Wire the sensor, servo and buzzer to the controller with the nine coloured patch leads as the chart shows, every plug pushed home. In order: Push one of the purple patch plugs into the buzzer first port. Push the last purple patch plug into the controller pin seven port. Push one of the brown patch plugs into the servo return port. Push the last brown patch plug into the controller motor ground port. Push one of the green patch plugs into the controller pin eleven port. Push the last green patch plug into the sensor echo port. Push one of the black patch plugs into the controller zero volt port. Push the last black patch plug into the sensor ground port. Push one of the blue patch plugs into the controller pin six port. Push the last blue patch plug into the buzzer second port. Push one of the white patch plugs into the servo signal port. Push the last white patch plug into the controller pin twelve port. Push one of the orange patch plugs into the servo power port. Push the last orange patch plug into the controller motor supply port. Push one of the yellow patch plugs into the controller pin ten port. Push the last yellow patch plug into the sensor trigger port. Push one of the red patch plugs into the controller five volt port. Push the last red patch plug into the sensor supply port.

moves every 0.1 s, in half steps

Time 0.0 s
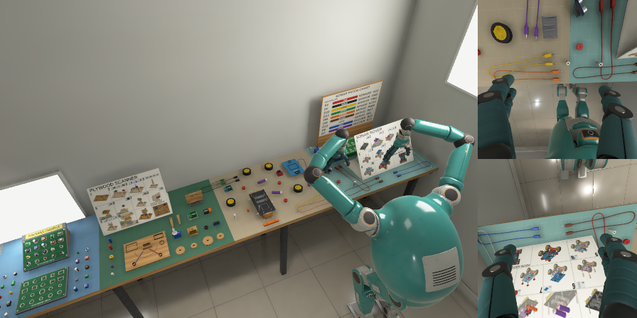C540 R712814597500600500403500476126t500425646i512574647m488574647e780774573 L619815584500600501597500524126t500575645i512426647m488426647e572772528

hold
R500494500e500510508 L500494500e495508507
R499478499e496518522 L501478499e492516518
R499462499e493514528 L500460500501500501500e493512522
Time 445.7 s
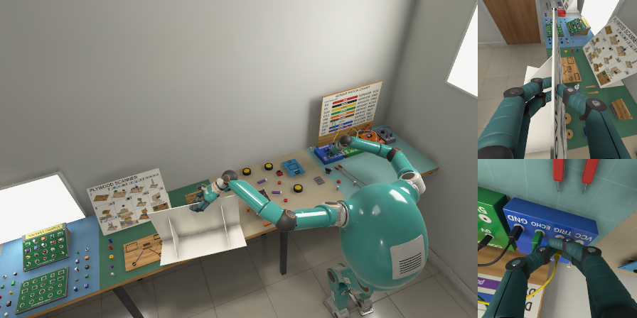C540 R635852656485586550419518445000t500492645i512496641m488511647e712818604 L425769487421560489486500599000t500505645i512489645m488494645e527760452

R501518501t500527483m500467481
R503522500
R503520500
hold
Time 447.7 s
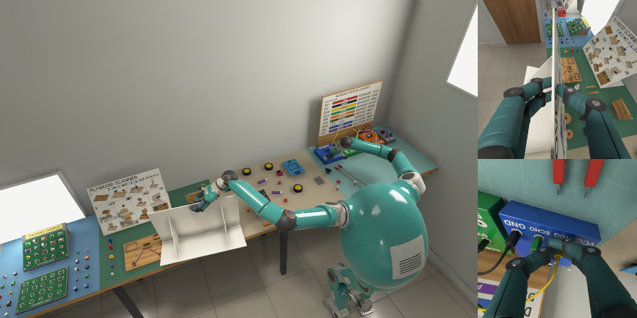C540 R635855657485585550419518445000t500494643i512495641m488512647e713820604 L425769487421560489486500599000t500505645i512489645m488494645e527760452

R503500500t500499500i500501500m500501500
R503498500t500498500i500503500m500502500
R501498501t500497499i500504500m500503499
R501494499t500494500i500513502m500505499
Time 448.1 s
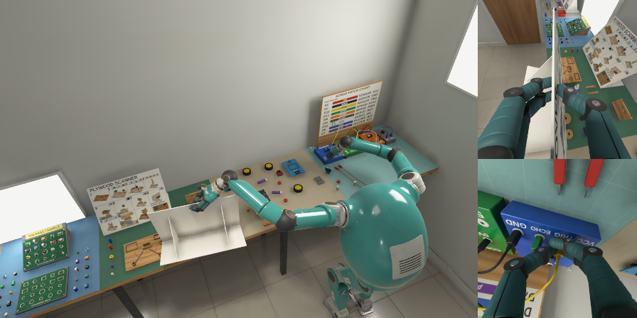C540 R635854657485586549419518444000t500491644i512497641m488516648e713819604 L425769487421560489486500599000t500505645i512489645m488494645e527760452

R505478490t500493501i500516504m500504498
R508460479503496503500t500494502i500516505
R516452458509484516500t500496501i500511503m500499499
R524458443514470530500i500506502m500498500
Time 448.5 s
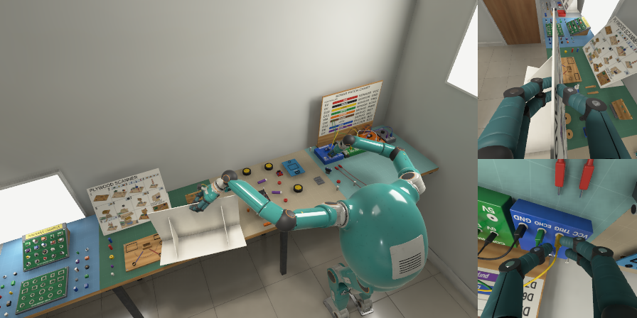C540 R637847652479583551421516441016t500484645i512513645m488519646e719817603 L425769487421561489486500599000t500505645i512489645m488494645e527760452

R526476452516458545500i500504501
R524492467517452555500i500502501
R521498478498476564500
R518498484467508568500
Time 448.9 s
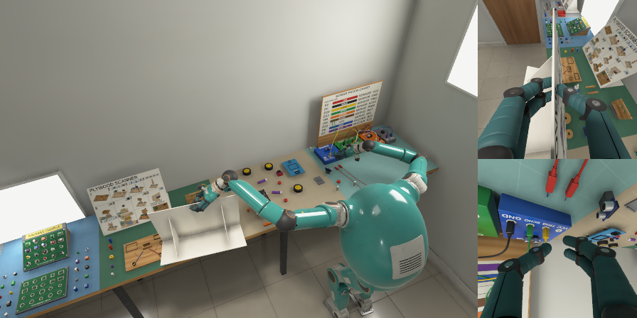C540 R641843644437563546437494423018t500482645i512517646m488517646e745822590 L425769487421560489486500599000t500505645i512489645m488494645e527760452

R513500488446532562500
R512502489436544555500
R509502489433548548500
R509502489431550543500
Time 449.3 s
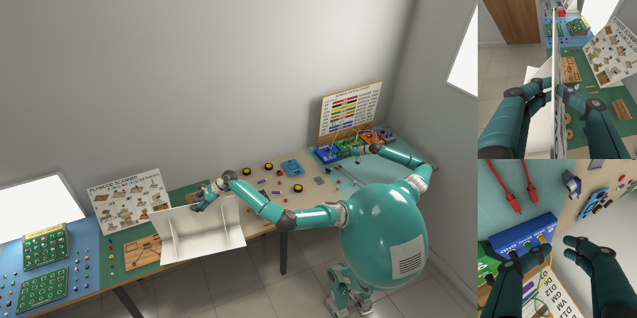C540 R643843641426552542433438459018t500482645i512517646m488517646e750831582 L425769487421560489486500599000t500505645i512489645m488494645e527760452

R508504490431554540500
R506506492433554539500
R505508490434556541500
R505510490436556542500
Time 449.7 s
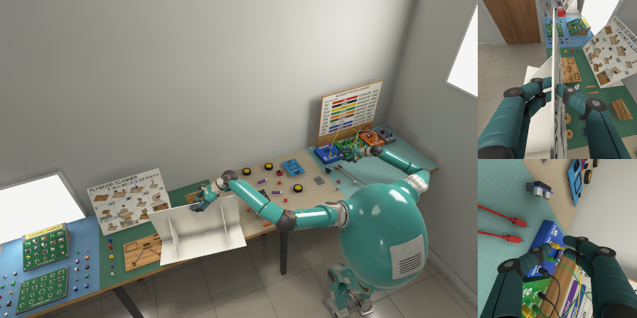C540 R644844639427552546449415514018t500482645i512517646m488517646e747842578 L425769487421560489486500599000t500505645i512489645m488494645e527760452

R506512492437556544500
R506516492437558544500
R506518492438560545500
R503518492441560545500
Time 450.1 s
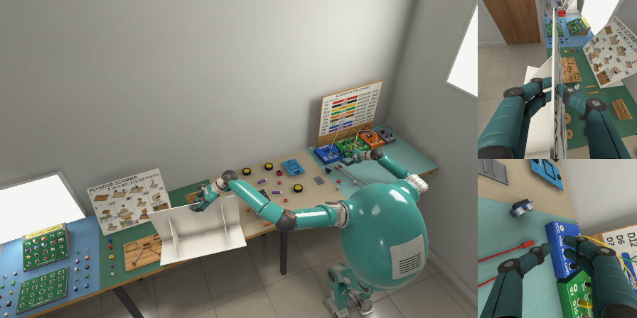C540 R646847637432551553501429570018t500482645i512517646m488517646e739856572 L425769487421560489486500599000t500505645i512489645m488494645e527760452

R505520493447554543500
R503522494454550539500
R502526496467540530500
R500528497484526518500
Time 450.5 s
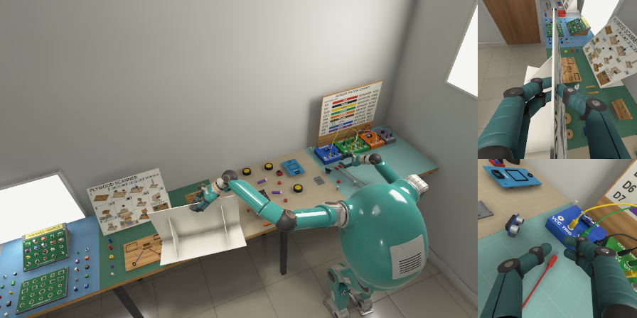C540 R646851636438551559543459581018t500482645i512517646m488517646e728867564 L425769487421560489486500599000t500505645i512489645m488494645e527760452

R500522497493514507500
hold
hold
R500500500500500500500
hold
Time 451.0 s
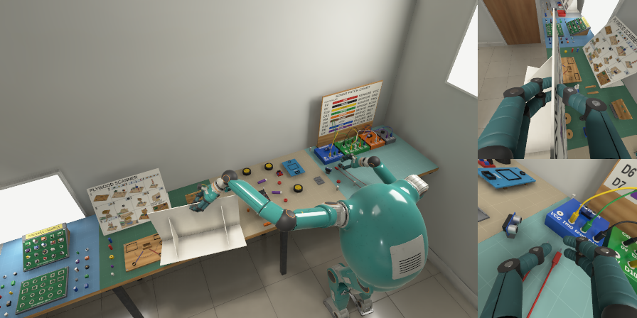C540 R646854635441551562552465578018t500482645i512517646m488517646e726870561 L425769487421560489486500599000t500505645i512489645m488494645e527760452

R501504501
R504514504
R507524507500498500500
R507532507
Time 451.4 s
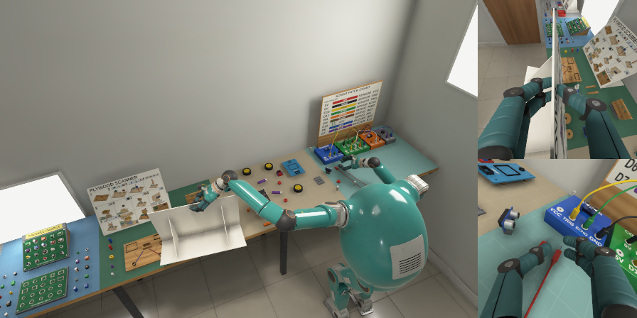C540 R647858637440552562551465579018t500482645i512517646m488517646e727870560 L425769487421560489486500599000t500505645i512489645m488494645e527760452

R505532506500498500500
R503528503
R501520501
R500514500
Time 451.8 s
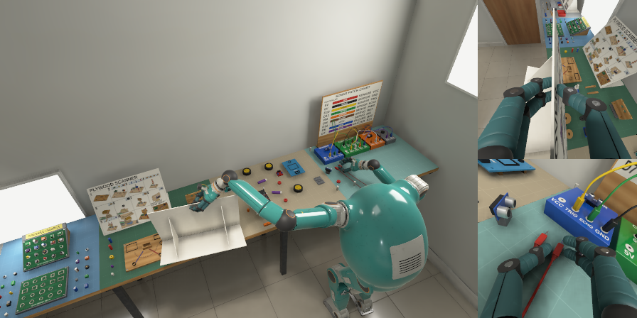C540 R648863637440552561551465579018t500482645i512517646m488517646e729871556 L425769487421560489486500599000t500505645i512489645m488494645e527760452

R500510500
hold
R501502499
Rt500499501
hold
Rt500503501i500496500m500496500
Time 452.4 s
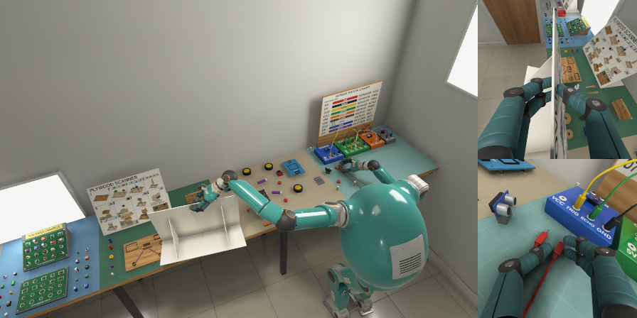C540 R648864637440551561551465579017t500483645i512517646m488517646e729872556 L425769487421560489486500599000t500505645i512489645m488494645e527760452

Rt500504500
Rt500505500i500496500m500495500
Rt500505500i500495500m500495500
Rt500505500m500495500
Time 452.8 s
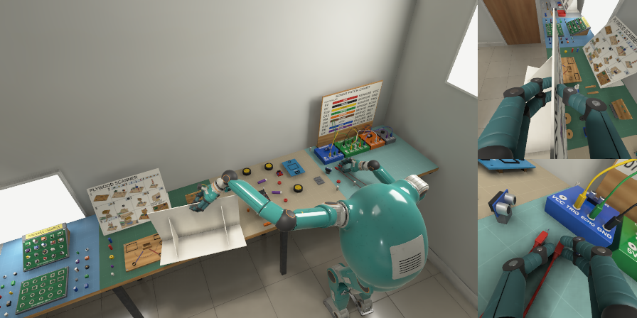C540 R648864637440552561551466579008t500488646i512512646m488513647e729872555 L425769488421560489486500599000t500505645i512489645m488494645e527760452

Rt500499500i500495500m500501500
Rt500499500i500495500m500501500
Ri500495500
Rt500502499i500499499m500498499
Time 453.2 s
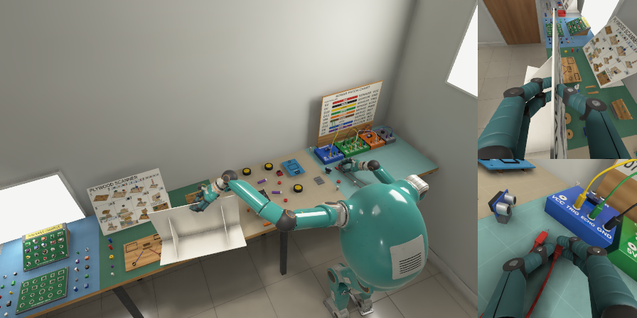C540 R648864637440552561551465579006t500487646i512506647m488514647e729872556 L425769487421560489486500599000t500505645i512489645m488494645e527760452

Rt500512495i500493496m500490496
Rt500517492i500490495m500486495
Rm500486495
R500494500i500493497m500484494
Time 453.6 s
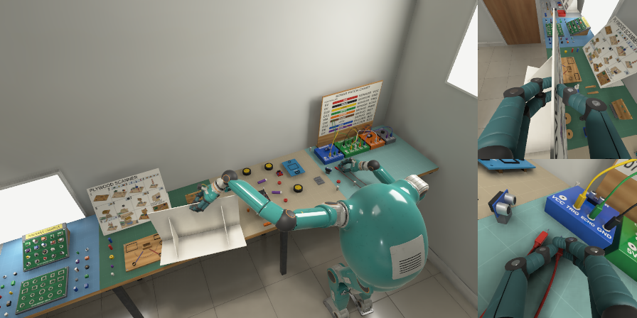C540 R648864637440552561551465579000t500493644i512501643m488514647e729872556 L425769487421560489486500599000t500505645i512489645m488494645e527760452

R500474500501498499500t500512494i500494497m500482492
R501454501509494492500t500513494i500494497
R504444502525480477500i500493497m500481492
R510446502540466461500t500514493
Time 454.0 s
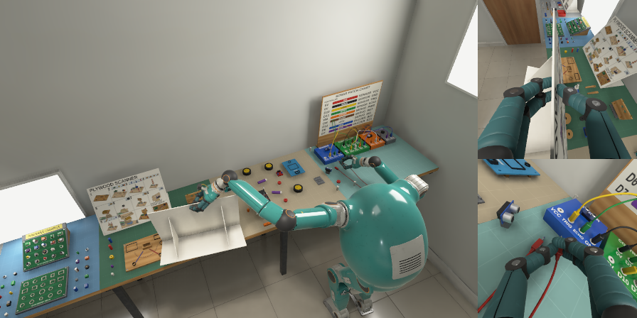C540 R648856637440551561542455579000t500493644i512500643m488513647e731868561 L425769487421560489486500599000t500505645i512489645m488494645e527760452

R514450504549458450500t500515492i500493496m500480491
R517458506554456446500t500516492i500492496
R518464508554454446500t500517491m500479490
R519470507554454446500t500519490i500490495m500477489
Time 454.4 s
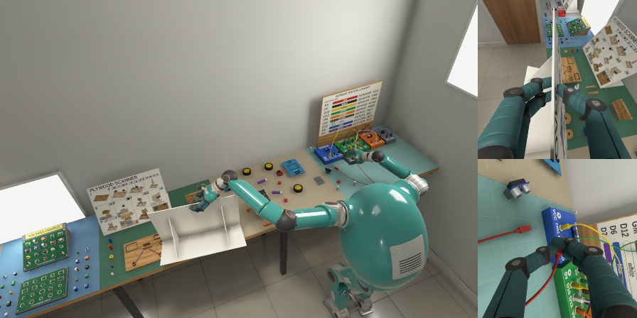C540 R652847638440551561493420560000t500493644i512499643m488513647e745852571 L425769487421560489486500599000t500505645i512489645m488494645e527760452

R519474507554454446500t500522487i500488493m500474487
R522480507554454446500t500524485i500486491m500472485
R524482508555454445500t500525484i500485491m500471484
R524488508554454443500t500525484m500470484
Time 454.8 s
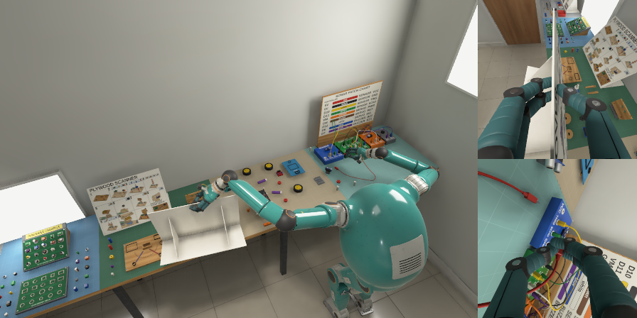C540 R657841640440551562440421508000t500494643i512498642m488513647e756834575 L425769487421560489486500599000t500505645i512489645m488494645e527760452

R526492508551454440500t500525484i500485491
R529496511547458436500m500469483
R533498519539462430500
R531498534526474428500e483444535
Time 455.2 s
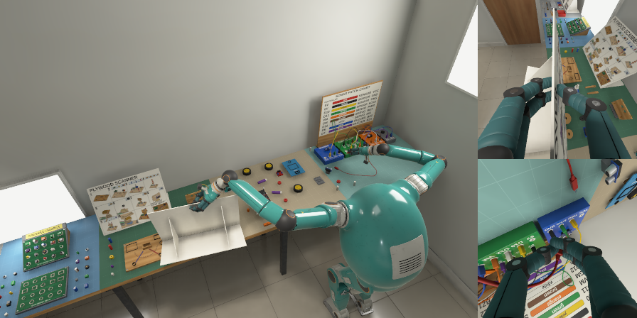C540 R664841644450560562413464465000t500494643i512497642m488513647e762815577 L425769487421560489486500599000t500505645i512489645m488494645e527760452

R527498562503498432500t500527481m500472485e437500565
R517500582486518440500e395536587
R501508585479526447500e371532590
R486520580478526455500
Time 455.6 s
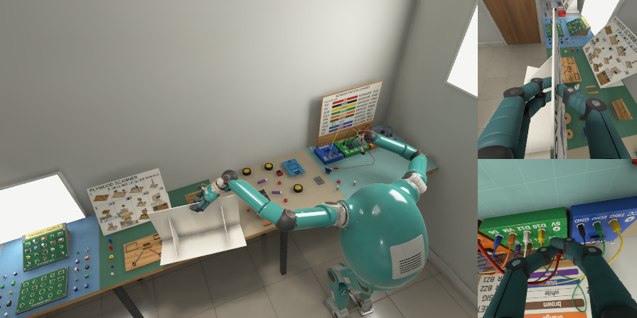C540 R667842661487580558403500477000t500495643i512497642m488514647e743817593 L425769488421560489486500599000t500505645i512489645m488494645e527760452

R483528556486520470500
R489532532494512484500
R495524513
R498510504
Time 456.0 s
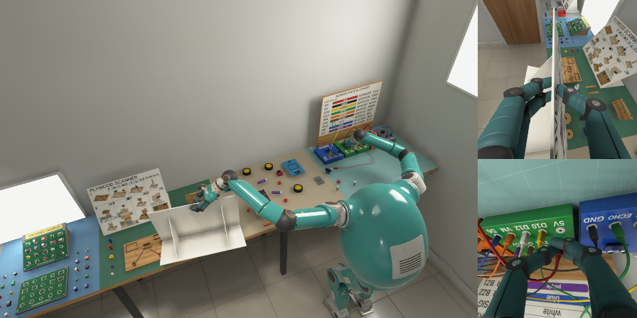C540 R666848667500584554402510484000t500495642i512497642m488514647e729818600 L425769488421560489486500599000t500505645i512489645m488494645e527759452

hold
hold
hold
hold
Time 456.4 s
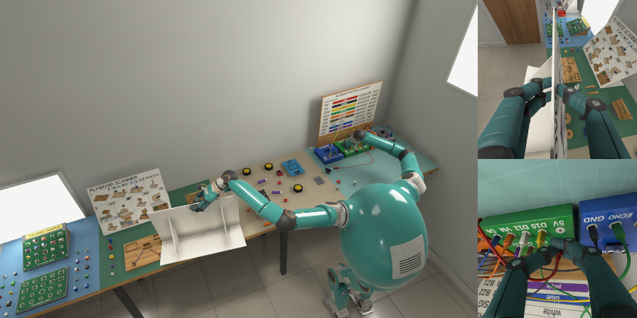C540 R666848667500584554402510484000t500495642i512497642m488514647e729818600 L425769487421560489486500599000t500505645i512489645m488494645e527759452

R500506500503500494500
R499512499503500489500
R497514497502500490500
R499514499
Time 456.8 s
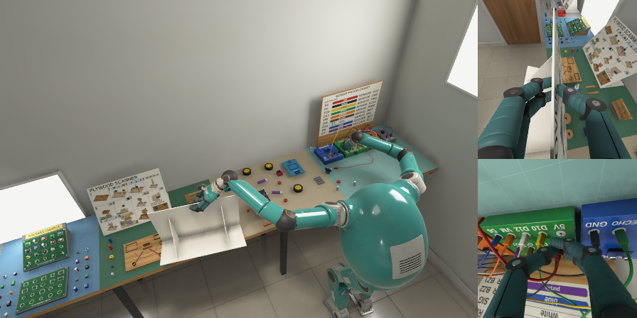C540 R665850667504583556402515484000t500495642i512497642m488514647e727819600 L425769487421560489486500599000t500505645i512489645m488494645e527759452

R500512500500500497500
R501510501
R501508501
R501508499
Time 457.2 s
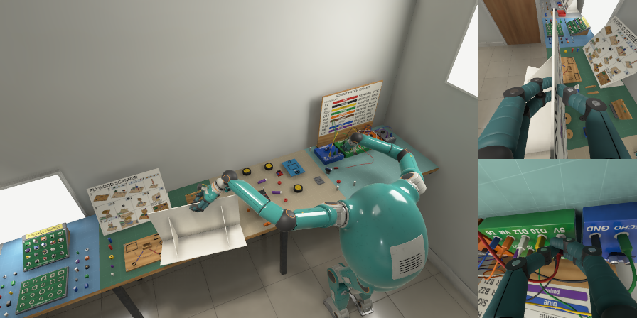C540 R665852667505583556403517485000t500495642i512497642m488514647e727819600 L425769487421560489486500599000t500505645i512489645m488494645e527759452

hold
hold
R501506501
hold
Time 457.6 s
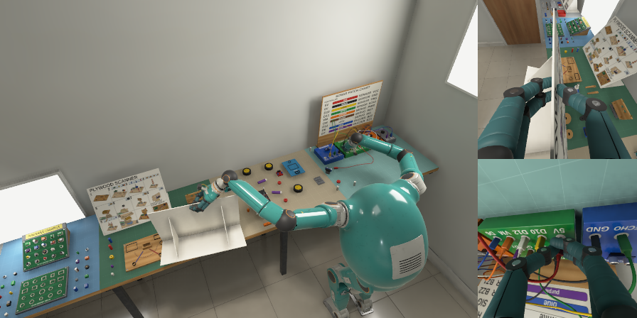C540 R665852667505583556403517485000t500495642i512497642m488514647e727820600 L425769487421560489486500599000t500505645i512489645m488494645e527759452

hold
hold
R500512500
R501520501
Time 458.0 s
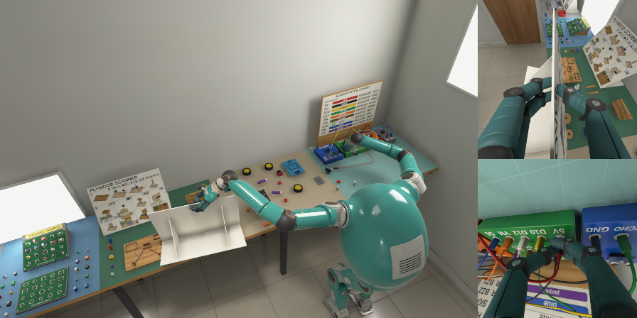C540 R665852667505582556403517485000t500495642i512497642m488514647e727820600 L425769487421560489486500599000t500505645i512489645m488494645e527759452

R503526500
R503528500
R504534499t500525484
R506540500
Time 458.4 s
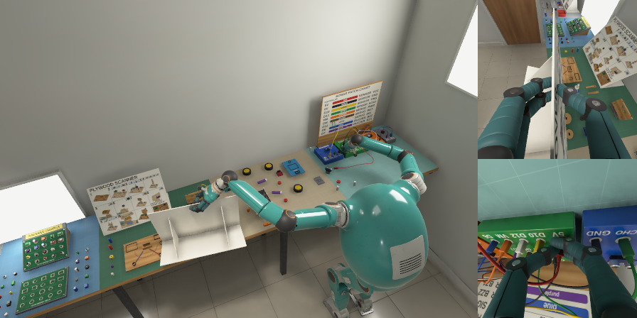C540 R665854667505582557402516485000t500495642i512497642m488514647e727821600 L425769487421561489486500599000t500505645i512489645m488494645e527759452

R504538502
R503526500
hold
hold
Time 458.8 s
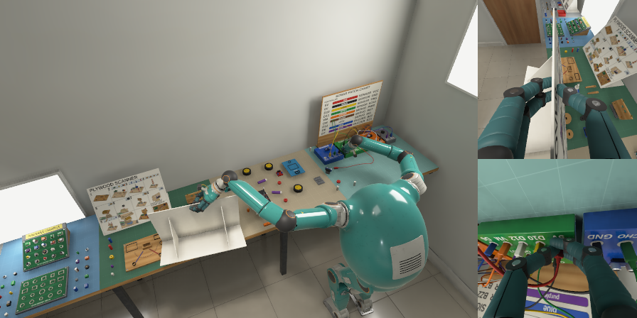C540 R666855667505582558402516485000t500496642i512497642m488514647e728822599 L425769487421561489486500599000t500505645i512489645m488494645e527759452

hold
hold
R503518500
R501512499
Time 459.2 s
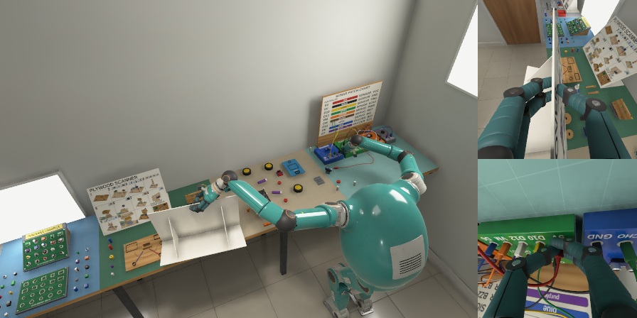C540 R666855667505582557403516485000t500495642i512497642m488514647e728822599 L425769487421561489486500599000t500505645i512489645m488494645e527759452

hold
R501512499
hold
hold
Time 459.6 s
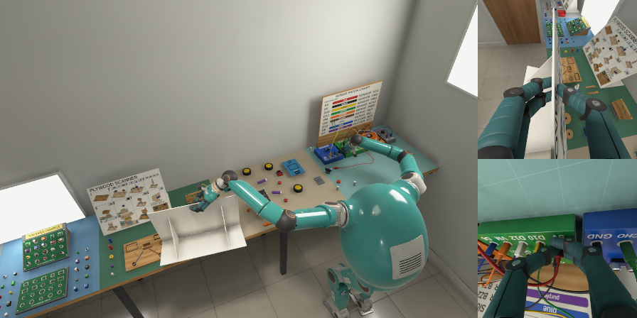C540 R666855667505582557403516485000t500495642i512497642m488514647e727821600 L425769487421560489486500599000t500505645i512489645m488494645e527759452

R501508499t500520489i500489494m500477490
R501502499t500507497i500496498m500492497
R503500500t500499500i500501500m500501500
R503498500t500498500i500502500m500502500
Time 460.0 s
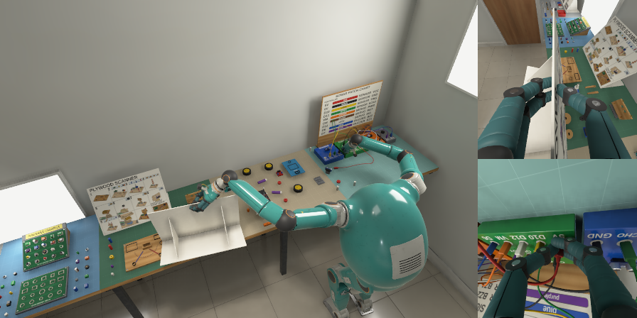C540 R666855667505583556403517485000t500494643i512499643m488515648e727821600 L425769487421560489486500599000t500505645i512489645m488494645e527760452

Rt500497499i500502499m500503499
R500496500t500497499i500503499m500503499
R499478490t500494501i500512502m500504499
R498460477498498504500t500493503i500514504m500502500
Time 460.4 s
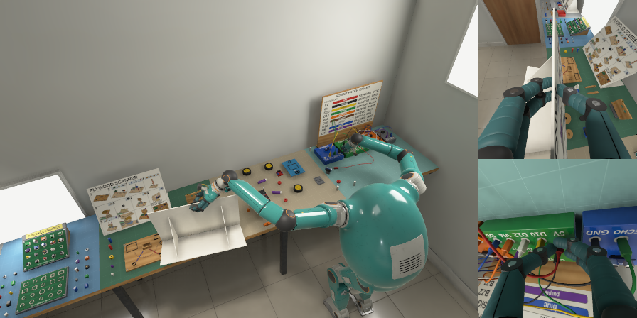C540 R666853666505583556403517485004t500490642i512502642m488519647e727820600 L425769488421560489486500599000t500505645i512489645m488494645e527759452

R502452463493482519500t500493503i500513504m500499500
R502456455487464536500t500495502i500508503m500497500
R501472456478450550500i500505502
R496488466472438558500i500503501
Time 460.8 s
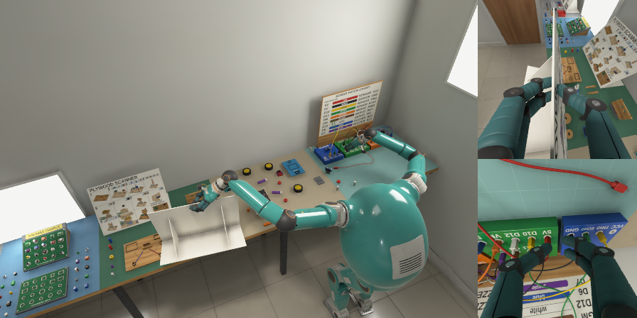C540 R664844656467585541411486457017t500483645i512516647m488517647e741818594 L425769487421560489486500599000t500505645i512489645m488494645e527759452

R488494475470436562500t500499500
R483496481464442562500
R473500479450460558500
R465502473434480549500
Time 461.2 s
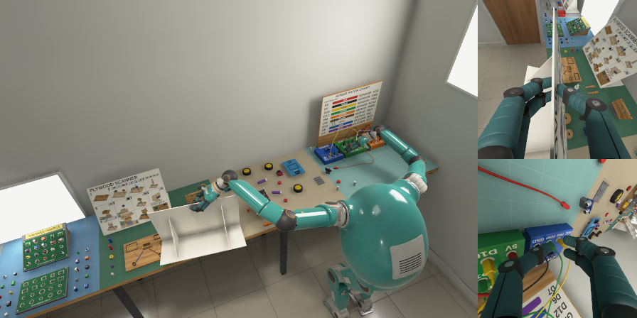C540 R658843650424565497447436444018t500482645i512517647m488517647e742826591 L425769487421560489486500599000t500505645i512489645m488494645e527759452

R462502467423506532500
R463502466417528513500
R466504466419544497500
R469506469423552489500
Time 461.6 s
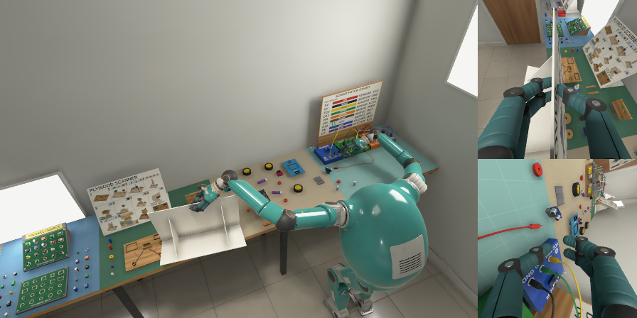C540 R650843642416551482447415503018t500482645i512517647m488517647e737832591 L425769487421560489486500599000t500505645i512489645m488494645e527759452

R473510470426556486500
R474516472427558488500
R474520472428560489500
R477524475431560492500e532494482
